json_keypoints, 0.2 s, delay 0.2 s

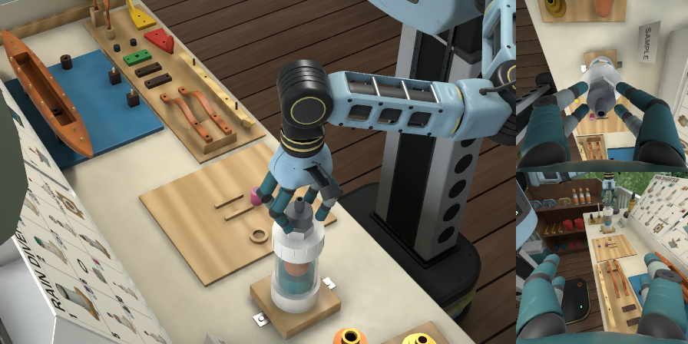R 335 -316 333, 20 89 -41, 97 -23 -2, 112, tips 19 -66 131, 19 66 131, -19 66 131, -19 -66 131. L 532 323 225, 0 0 -100, 99 -13 0, 37, tips 18 26 131, 19 -27 131, -19 -27 131, -19 27 131. Base. Camera 1013 951 1080, -39 -60 -70, -84 55 0
{"right": {"points": [311.1, -422.5, 381.6, 271.0, -300.5, 334.2, 399.2, -330.6, 331.1], "thumb": [18.6, -65.9, 131.2], "index": [18.6, 65.7, 131.2], "middle": [-18.6, 65.7, 131.2], "ring": [-18.6, -65.7, 131.2]}, "left": {"points": [532.2, 323.1, 345.2, 560.5, 319.2, 225.3, 504.1, 326.5, 225.2], "thumb": [18.4, 26.5, 131.1], "index": [18.6, -26.7, 131.3], "middle": [-18.6, -26.7, 131.3], "ring": [-18.6, 26.7, 131.3]}, "base": [0.0, 0.0, 0.000]}

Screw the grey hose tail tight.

{"right": {"points": [311.3, -422.4, 381.5, 271.2, -300.5, 334.0, 399.4, -330.6, 331.1]}, "left": {"points": [532.5, 323.1, 345.8, 548.8, 346.7, 225.8, 516.6, 299.8, 225.7], "thumb": [18.1, 27.1, 131.3], "index": [18.6, -27.3, 131.3], "middle": [-18.6, -27.3, 131.3], "ring": [-18.6, 27.5, 131.3]}}
